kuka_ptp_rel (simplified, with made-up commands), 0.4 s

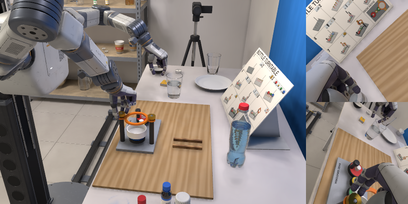R joints 130 33 -147 133 74 -10 29, 381 -72 145, 0 0 -100, 30 95 0, 35, tips 15 22 124, 24 71 125, 6 72 126, -10 41 66, -21 39 59. L joints 58 81 -63 129 57 -61 46, 470 308 152, 0 0 -100, -99 14 0, 14, tips 15 -26 124, 15 -68 126, 6 -43 74, -9 -40 66, -21 -39 59. Torso joints 645. Camera 632 -1004 689, -13 88 -46, 99 14 0

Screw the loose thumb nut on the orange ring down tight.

R: PTP_REL {A1 -8.31, A2 8.02, A3 10.51, A4 -3.25, A5 28.91, A6 -11.27, A7 -40.42}
R: GRIP(34.9)
L: PTP_REL {A1 0.06, A2 0.01, A3 0.05, A4 0.04, A5 0.08, A6 -0.08, A7 -0.02}
L: GRIP(14.4)
